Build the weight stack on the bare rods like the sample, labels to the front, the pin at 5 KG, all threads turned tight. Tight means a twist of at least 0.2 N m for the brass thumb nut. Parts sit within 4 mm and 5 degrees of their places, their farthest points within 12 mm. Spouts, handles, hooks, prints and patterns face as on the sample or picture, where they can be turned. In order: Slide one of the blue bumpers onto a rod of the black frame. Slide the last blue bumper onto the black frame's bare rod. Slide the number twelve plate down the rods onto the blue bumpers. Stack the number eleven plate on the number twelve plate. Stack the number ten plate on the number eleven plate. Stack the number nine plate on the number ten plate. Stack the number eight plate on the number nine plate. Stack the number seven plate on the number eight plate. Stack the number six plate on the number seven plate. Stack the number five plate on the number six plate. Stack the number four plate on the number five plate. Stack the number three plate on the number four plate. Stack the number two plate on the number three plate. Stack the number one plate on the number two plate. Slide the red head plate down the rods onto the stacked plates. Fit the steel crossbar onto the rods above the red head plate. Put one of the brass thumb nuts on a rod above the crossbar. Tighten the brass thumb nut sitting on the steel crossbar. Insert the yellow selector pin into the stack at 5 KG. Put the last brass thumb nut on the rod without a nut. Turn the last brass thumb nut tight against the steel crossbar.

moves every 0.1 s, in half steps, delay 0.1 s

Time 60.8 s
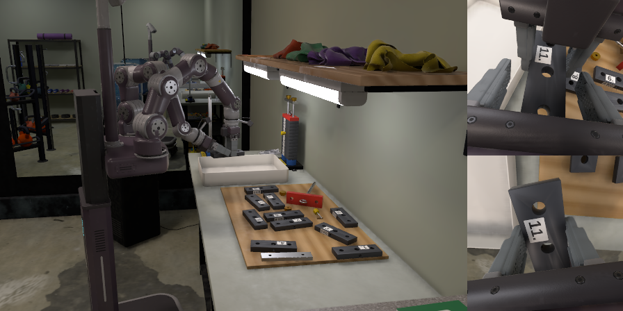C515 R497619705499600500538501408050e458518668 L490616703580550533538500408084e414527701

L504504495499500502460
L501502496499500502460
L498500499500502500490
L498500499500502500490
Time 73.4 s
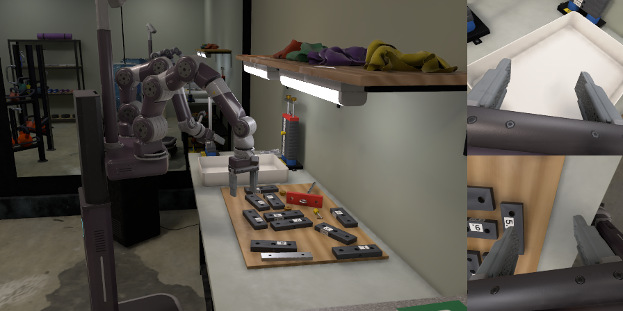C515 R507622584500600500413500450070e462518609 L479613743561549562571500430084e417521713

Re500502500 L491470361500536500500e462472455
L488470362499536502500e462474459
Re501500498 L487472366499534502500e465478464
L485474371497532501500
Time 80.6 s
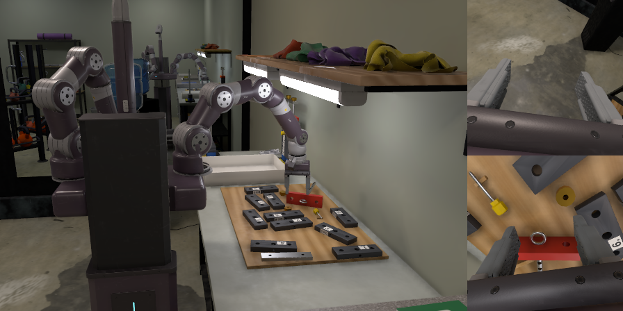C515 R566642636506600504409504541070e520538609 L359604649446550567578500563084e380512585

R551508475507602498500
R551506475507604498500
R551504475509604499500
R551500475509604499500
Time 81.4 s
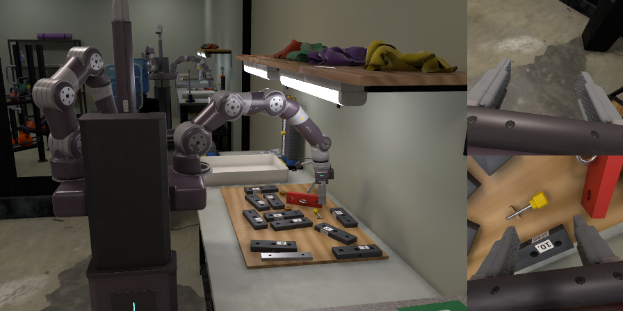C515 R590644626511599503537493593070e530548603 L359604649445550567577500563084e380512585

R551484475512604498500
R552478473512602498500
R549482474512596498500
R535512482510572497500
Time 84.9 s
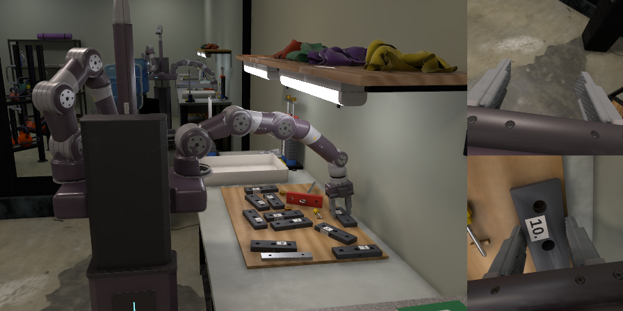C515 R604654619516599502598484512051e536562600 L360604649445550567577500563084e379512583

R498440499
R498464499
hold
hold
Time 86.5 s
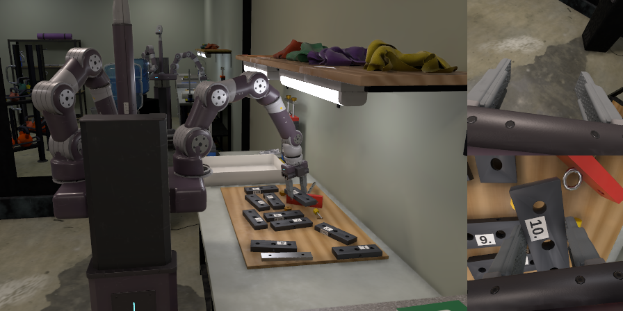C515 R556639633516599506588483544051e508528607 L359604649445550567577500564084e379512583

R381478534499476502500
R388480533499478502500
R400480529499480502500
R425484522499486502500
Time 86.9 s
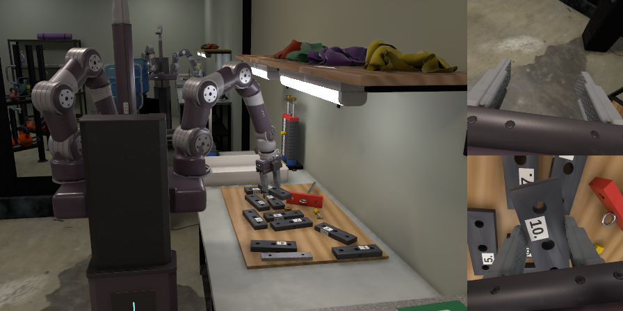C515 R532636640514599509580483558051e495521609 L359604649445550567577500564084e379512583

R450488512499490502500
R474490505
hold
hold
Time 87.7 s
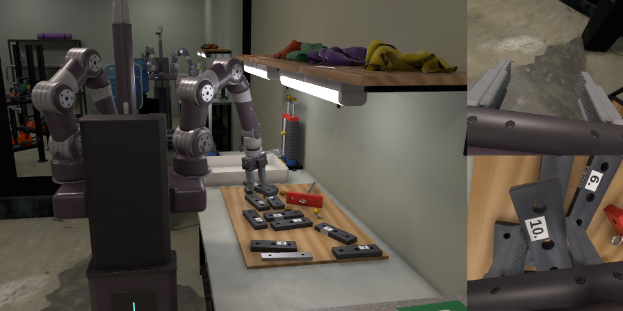C515 R523635643512599510576484563051e492520609 L359604649445550567577500563084e379512583

B502502496
B504504489
B508508480
R496492500 B511511473
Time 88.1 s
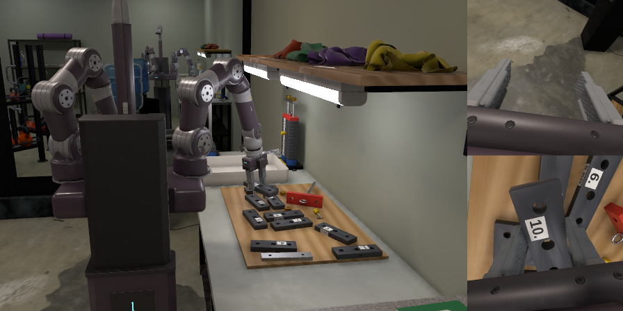C515 R524635642513599510578484561051e491520609 L360604651447550568579500562084e378512586

B515514465
B517516457
B520519450
B523522444
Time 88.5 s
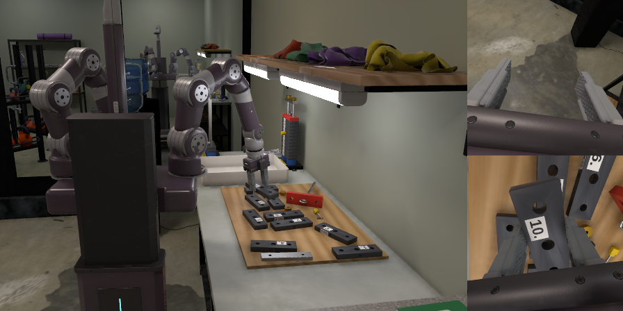C515 R526635635514599509584484552051e490520606 L364604663454550574585500553084e374512597

B526524438
B528525433
B530527428
B532529424
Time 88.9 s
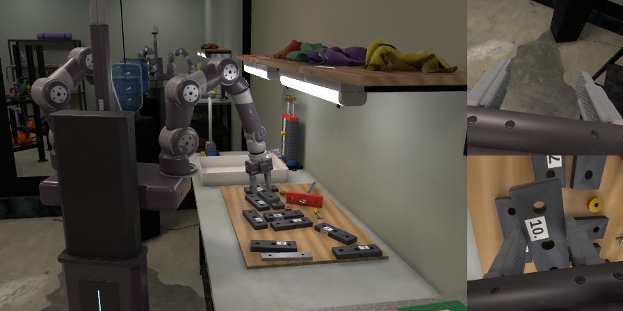C515 R527635624515599506592484535051e486520602 L374604681469550581593500536084e371512616

B534530420
B535530418
B535531416
B535531416
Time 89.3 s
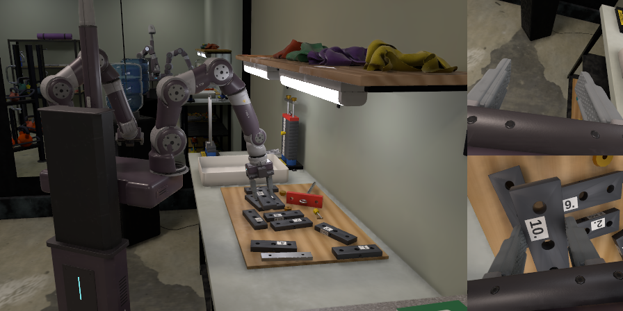C515 R526635610516599502598484512051e481520597 L391604701489550586599500513084e373512639

B536531416
B536531416
B535530417
B534530420
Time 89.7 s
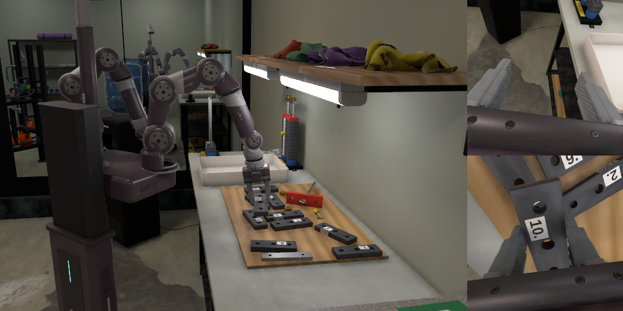C515 R522635595516599498598484488051e475520594 L413604718511550586599500487084e381512661

B532529423
B530527427
B529525432
B527524437
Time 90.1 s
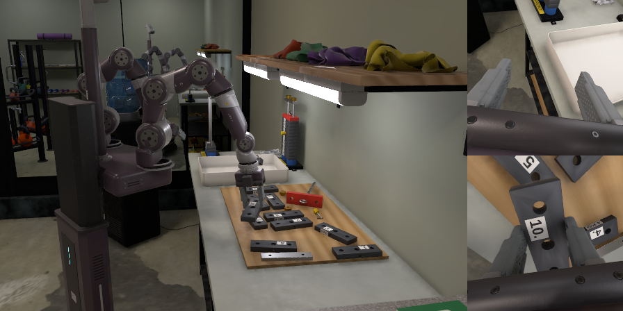C515 R515635583515599494593484466051e470520593 L437604727530550581594500466084e392512679

B524522442
B521520448
B518517456
B515514463
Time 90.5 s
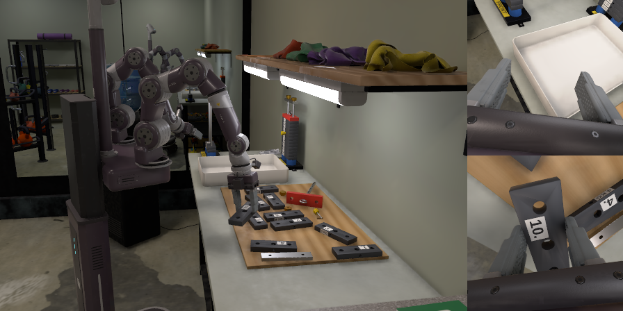C515 R508635576514599492586484451051e465520593 L455604731543550575587500450084e402512690

R496492499 B512511471
B508509478
B505506486
hold
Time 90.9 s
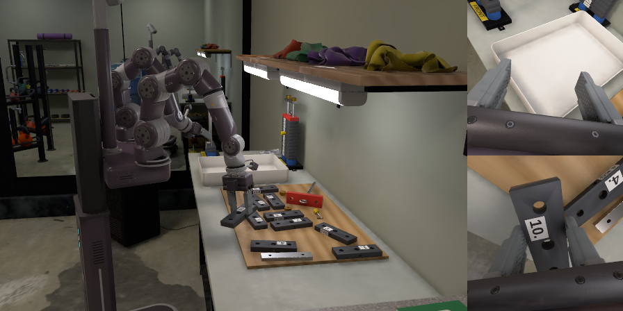C515 R505635573513599491582484444051e463520593 L464604731549550571583500444084e407512694

hold
hold
hold
hold
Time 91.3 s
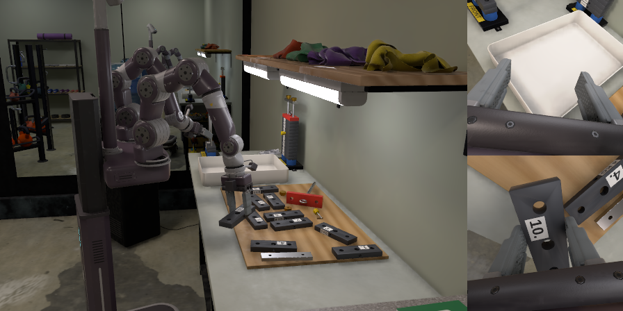C515 R504635572513599491581484444051e463520593 L464604731549550571582500443084e407512695

hold
R512484518499500497500
R531478536500498494500 L497498501e506500496
R554468558502498490500e503494514 Le512496496
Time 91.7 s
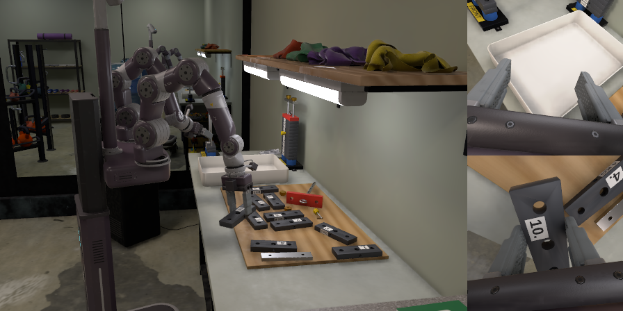C515 R507634575515599491581483444051e464519596 L464604731549550571582500443084e407512695

R568460579503498488500
R574454596503496486500 L497500501
R571452608507496483500 L497498501501500498500
R564452614509496484500
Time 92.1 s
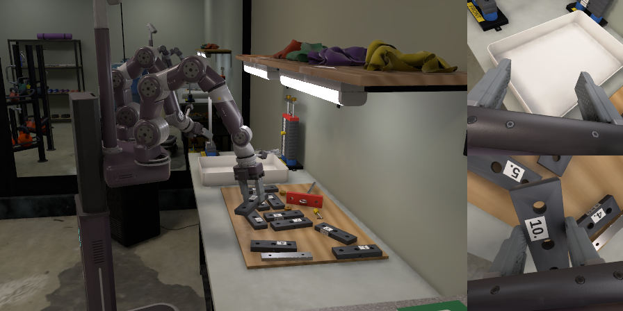C515 R521628593523597495581478445051e465517605 L465604731549550571582500443084e408512694

R559452618510496487500
R548454622511496487500
R540454626511494487500
R531452628513494488500 L496498500
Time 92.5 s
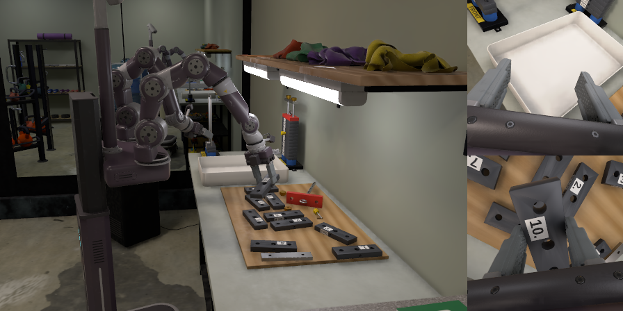C515 R532620618532595503580475445051e465516615 L465604731549550572582500443084e409512694

R522450629515494489500e493496523 L496496499503500499500e515498495
R514450633516494491500 L499492491509502495500
R505452633516494493500 L510486480518502488500
R496454634516494493500 L541478462529500481500
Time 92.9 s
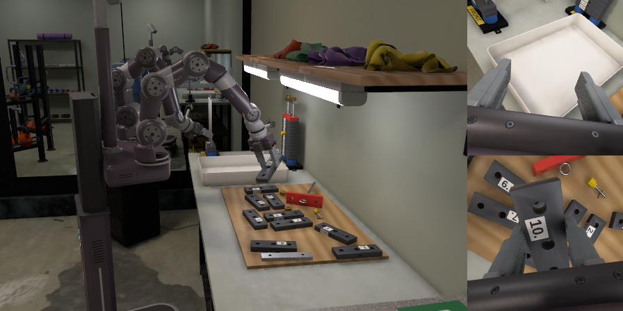C515 R536612642537592514580476446051e463515622 L465603730550547573582500443084e411512693

R491452632517494494500 L570472444537496476500
R482452631519494497500 L587474427538494474500
R476454630519494497500 L595476419536494475500
R466452629519492497500 L596482415530492480500
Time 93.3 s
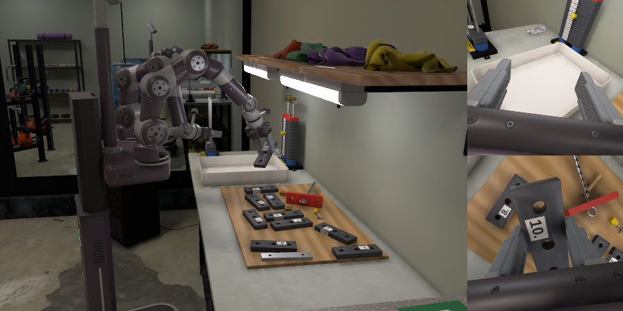C515 R534603674538588528582481446051e460514632 L481598718553516583584502446084e428527678

R458452627518492498500 L594486415526492482500
R452454621517492500500 L593490417521492485500
R452458610516492502500 L592494425516492487500
R461464581513494501500 L586498463512494492500
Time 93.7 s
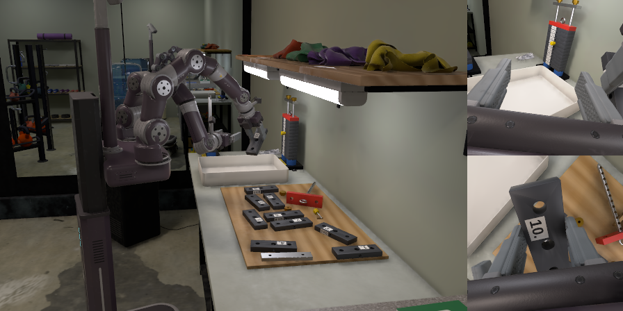C515 R525595700536584541585488449051e456513639 L502595700547495588588501453084e441545667

R474472554509496499500 L578500505509498495500
R484482528 L556498533
R491488512 L530498538
L511498526
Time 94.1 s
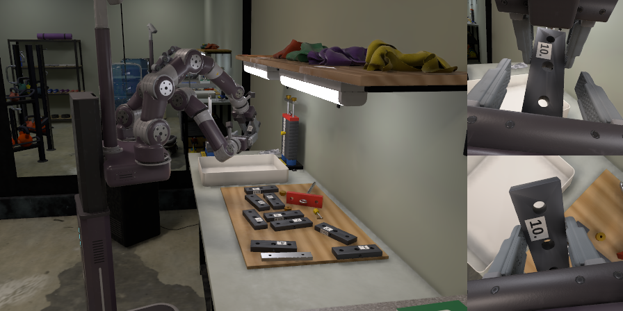C515 R520592710535582546586491450051e455513641 L516596701544489589590500456084e448552669

hold
hold
R496492499503500499500
R498492499
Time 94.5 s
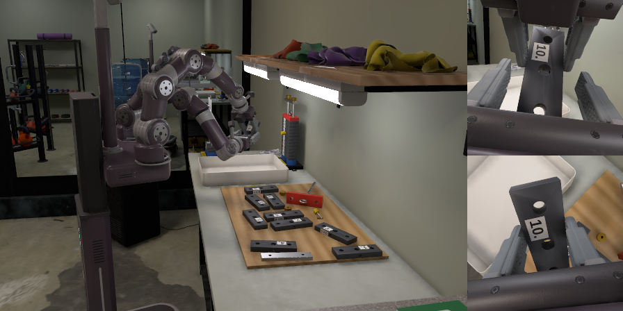C515 R520592710535582546586491450051e455513641 L517596703545489589589500455084e448552670

hold
hold
hold
R494492498 L496496499
hold
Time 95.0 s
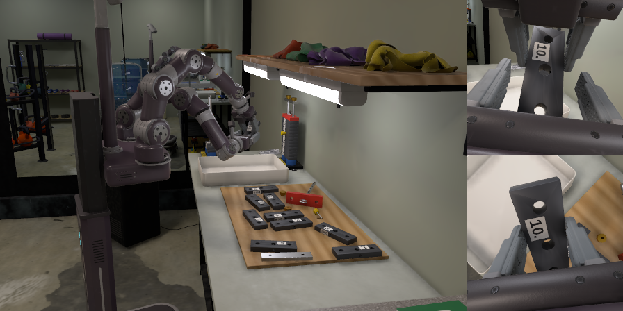C515 R520592710535581547586492450051e455513641 L517596703545490589589500455084e448552670

R494492498
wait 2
L495496502503500497482
L494496504509498495460
L497496503506498496460
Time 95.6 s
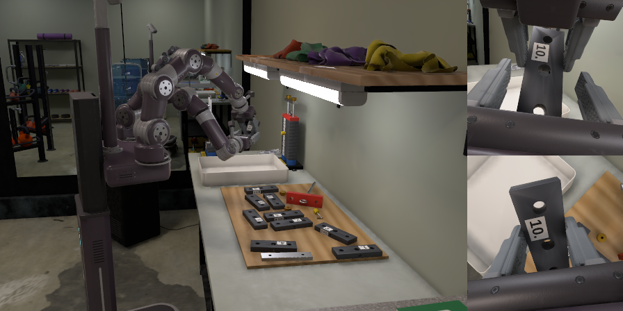C515 R520592710535581547586492450051e455513641 L517595704544488589589500455063e449553670

L497496501503500497460
L496496500501500498490
L496498500500500500490
L496498500500500500490
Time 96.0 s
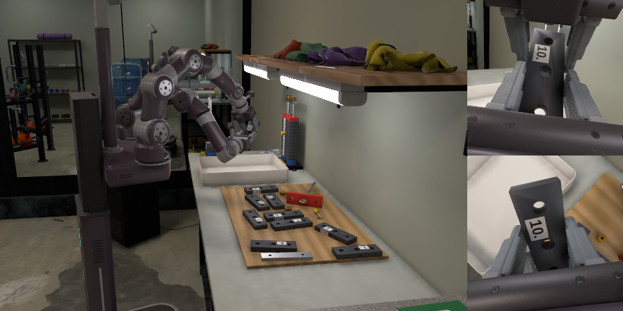C515 R520592710535581547586492450051e455513641 L517595704544485589590500455050e449553670

hold
hold
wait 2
R496498500500500500519
hold
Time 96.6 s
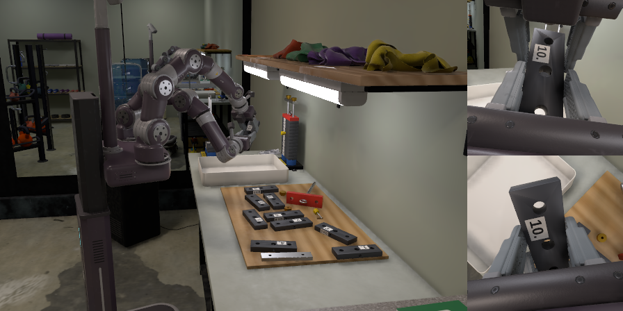C515 R520591710535581547586492450068e455513641 L517596704544486589590500455050e449553670

hold
R496500499 L498490499
hold
R496498499
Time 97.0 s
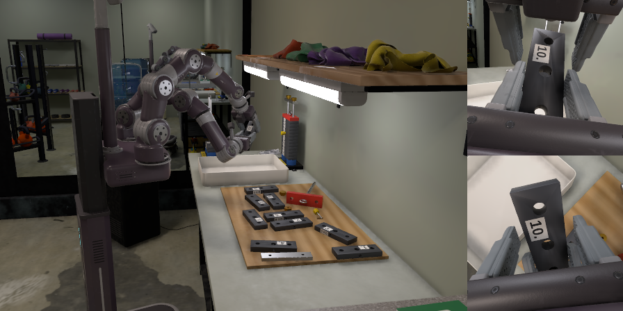C515 R520591710535581547586492450070e455513641 L517596704544486589590500455050e449553670

R493486497
R489466496 L496494500
R490448481494494498500 L487494501502498501500
R495434457486484492500 L474494505499494502500
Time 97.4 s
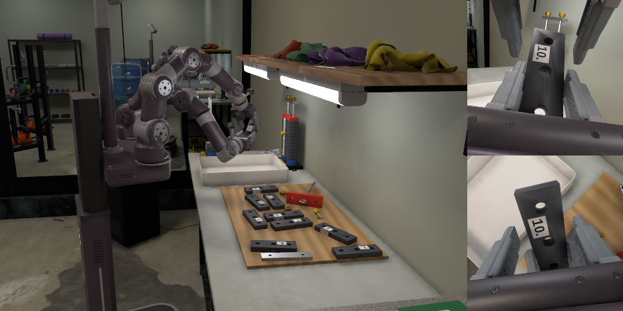C515 R519586708535582546587491452070e453510638 L516596704544487589590500456050e449553670

R508452430475470486500 L460490529496490505500
R528492402462452481500 L445484568492484510500
R539530386454440480500 L435482603489478513500
R540548384452436481500 L429478618486474514500
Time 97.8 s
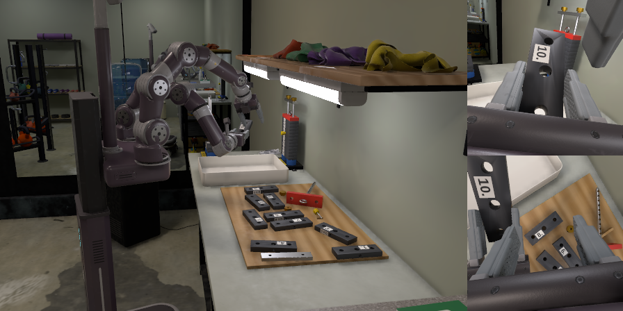C515 R525582689533587537594471485070e453507632 L506594716535497594594504465050e445543676

R537556386453434483500 L423476618484474513500
R533560384455432489500 L420474615483474510500
R529562384458432492500 L419474612483476510500
R526566386461430495500 L421472613481476510500
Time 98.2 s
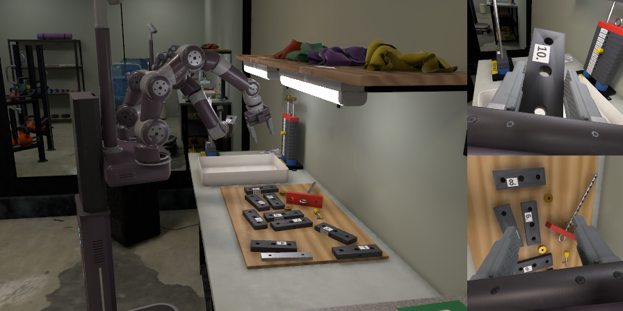C515 R533595666527594522584466541070e460511628 L490591741518514597598509481050e438529690

R525570389464430499500 L421470611482478508500
R521574392467428502500 L423468612483480506500
R519578393470428505500 L426466610481480503500
R518582395473428509500 L430460610482482502500
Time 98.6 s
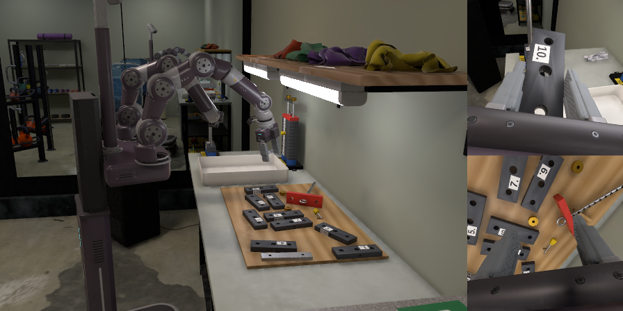C515 R538608646519597513556479580070e468516624 L476587762504528596599512492050e429520700

R515586398477426510500 L433456609483484500500
R512590404480426512500 L437450609484484498500
R511592412487432512500 L444446609487486495500
R509594424491440512500 L449442611490488494500
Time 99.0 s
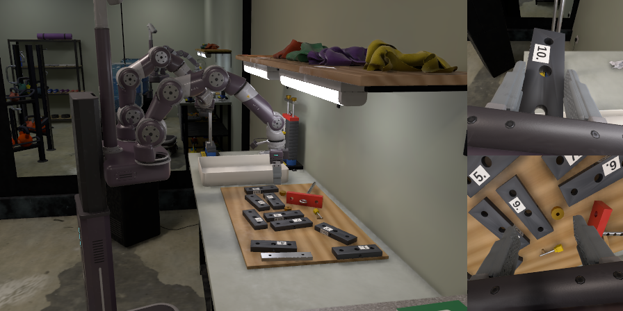C515 R543629624506600504502496600070e484531617 L461578789494544590599510502050e415510712

R504592441493454508500 L451438612492490493500
R501586466494474504500 L456434612495490491500
R498572484497488501500 L459430609499492491500
R498558495 L466432603501494492500
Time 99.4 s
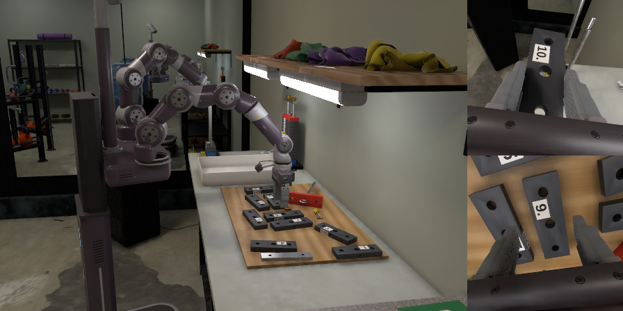C515 R544647616500600501480500598070e492544613 L452566813490551586600504508050e411507721

R497538497 L472438586503494493500
L480452561504496495500
R499502497 L489466534503498497500
hold
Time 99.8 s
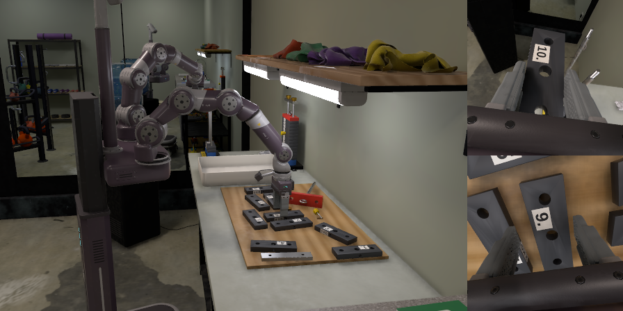C515 R544652616501600500479500598070e493547613 L447558827490552585599501512050e410508727

hold
hold
L499492497
hold
